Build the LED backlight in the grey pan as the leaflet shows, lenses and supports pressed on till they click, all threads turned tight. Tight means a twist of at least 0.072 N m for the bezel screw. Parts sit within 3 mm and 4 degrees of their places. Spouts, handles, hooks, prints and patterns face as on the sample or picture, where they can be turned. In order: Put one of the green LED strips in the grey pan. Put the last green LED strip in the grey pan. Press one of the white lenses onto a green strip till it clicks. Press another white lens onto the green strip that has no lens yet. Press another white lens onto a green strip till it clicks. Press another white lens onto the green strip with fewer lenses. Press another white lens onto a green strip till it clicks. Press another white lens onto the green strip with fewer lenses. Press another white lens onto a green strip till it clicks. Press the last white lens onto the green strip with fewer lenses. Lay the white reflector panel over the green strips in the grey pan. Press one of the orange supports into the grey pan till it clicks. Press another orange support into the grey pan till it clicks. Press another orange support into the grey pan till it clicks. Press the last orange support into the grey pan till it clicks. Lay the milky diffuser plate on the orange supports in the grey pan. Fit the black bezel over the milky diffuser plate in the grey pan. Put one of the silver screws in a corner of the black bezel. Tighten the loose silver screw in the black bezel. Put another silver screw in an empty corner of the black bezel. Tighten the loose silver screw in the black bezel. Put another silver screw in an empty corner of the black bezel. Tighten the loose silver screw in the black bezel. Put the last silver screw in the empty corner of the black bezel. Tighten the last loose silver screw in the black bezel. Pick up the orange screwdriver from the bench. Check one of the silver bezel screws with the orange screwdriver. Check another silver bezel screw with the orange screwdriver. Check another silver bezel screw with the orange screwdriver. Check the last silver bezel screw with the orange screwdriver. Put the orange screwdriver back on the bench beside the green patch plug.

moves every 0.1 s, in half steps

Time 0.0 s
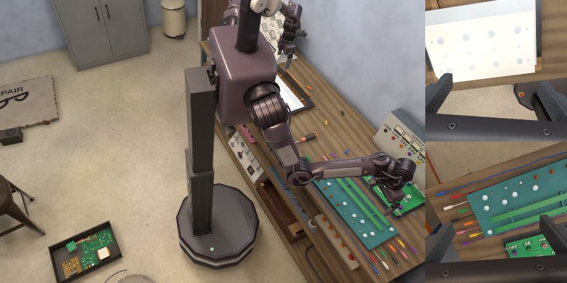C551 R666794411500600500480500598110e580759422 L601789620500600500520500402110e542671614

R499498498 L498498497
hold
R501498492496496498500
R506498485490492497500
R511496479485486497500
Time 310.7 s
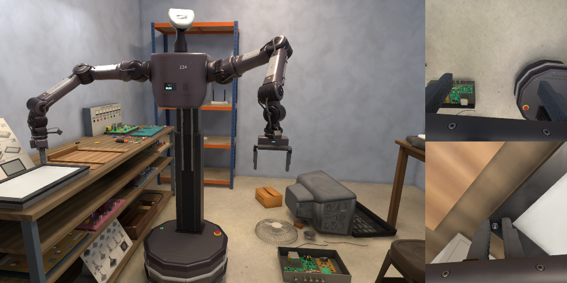C513 R286605570500600500571500430015e328493616 L558584494500600500401500514110e572467552

R501498503500390500500
R501498503500392500500
R500498504500392500500
R501498503500392500500
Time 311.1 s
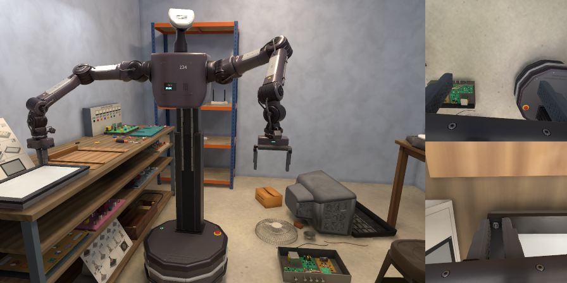C513 R286605570500600500600500505015e328493616 L558584494500600500401500514110e572467552

R504498501500392500500
R502498501499392502500
R501498503499392502500
R501498503500392500500
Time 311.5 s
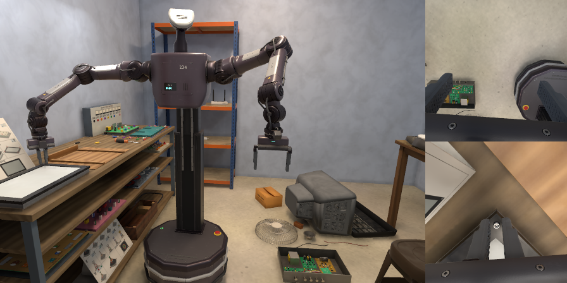C513 R286605570500600500564500577015e328493616 L558584494500600500401500514110e572467552

R503498503500392500500
R502498501500392500500
R501498503500392500500
R502498501500394500500
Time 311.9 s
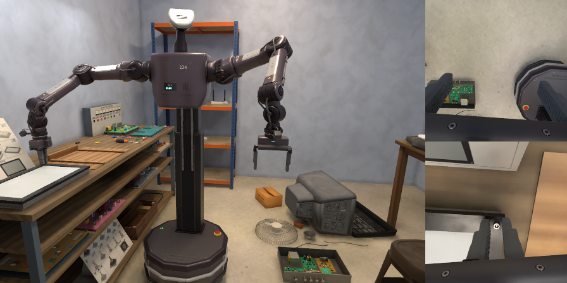C513 R286605570500600500488500599015e328493616 L558584494500600500401500514110e572467552

R501496503500392500500
R502498501500392500500
R501498503498392499500
R501498503498392499500
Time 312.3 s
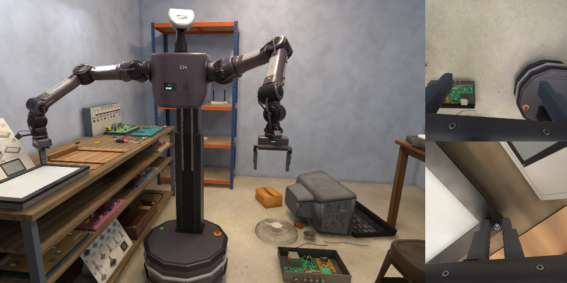C513 R286605570500600500419500558015e328494616 L558584494500600500401500514110e572467552

R501498503499392502500
R504498501499392502500
R503498503500392500500
R503498503500392500500
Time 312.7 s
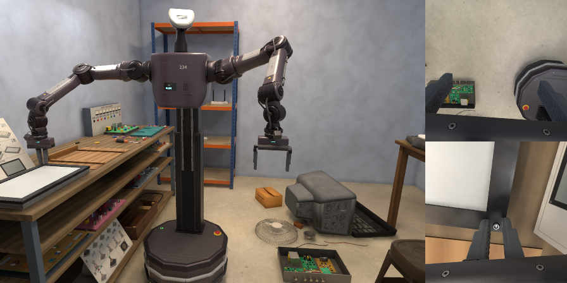C513 R286605570500600500402500480015e328493616 L558584494500600500401500514110e572467552

R502498501500400500485
R501498503500438500500
R504498501500488500500
R503498503500544500500
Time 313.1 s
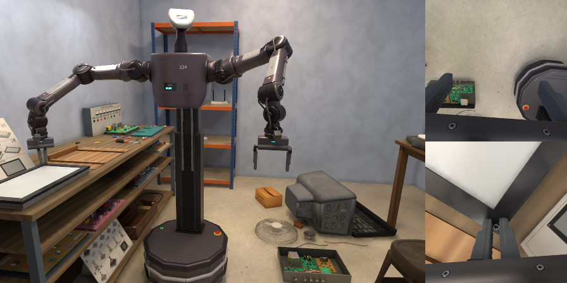C513 R286605570500600500412500452008e328493616 L558584494500600500401500514110e572467552

R501498503500588500500
R501498503500606500500
R501498503500608500500
R504498501500608500500
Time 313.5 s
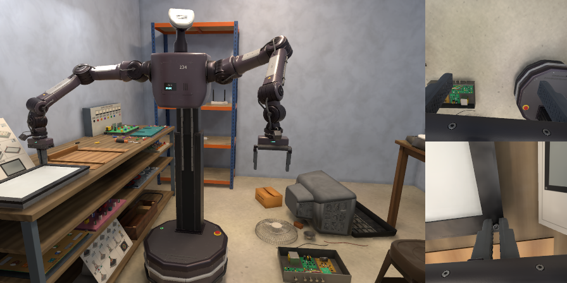C513 R286605570500600500404500528008e328493616 L558584494500600500401500514110e572467552

R504498501500608500500
R504498501500608500500
R504498501500608500500
R504498501500608500500
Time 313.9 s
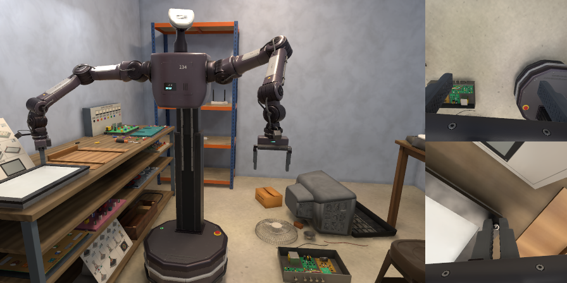C513 R286605570500600500455500590008e328493616 L558584494500600500401500514110e572467552

R504498501500608500500
R504498501500606500500
R504498501500606500500
R504498500500608500500
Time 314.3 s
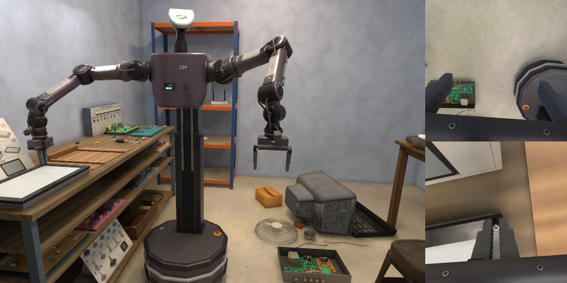C513 R286605570500600500535500594008e328494616 L558584494500600500401500514110e572467552

R504498500500608500500
R504498500497608501500
R504498500497608501500
R504498500498608499500
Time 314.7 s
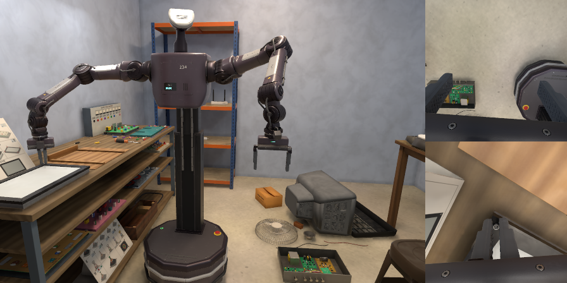C513 R286605570499600500592501538008e328493616 L558584494500600500401500514110e572467552

R503498499500608500500
R503498499500608500500
R503496499498608499500
R503496499498608499500
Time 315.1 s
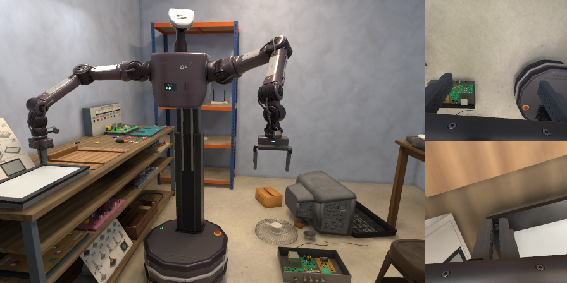C513 R286605570500600501591500459008e328494616 L558584494500600500401500514110e572467552

R503496499497608501500
R503496499497608501500
R503496499498600499500
R501496498500562500500
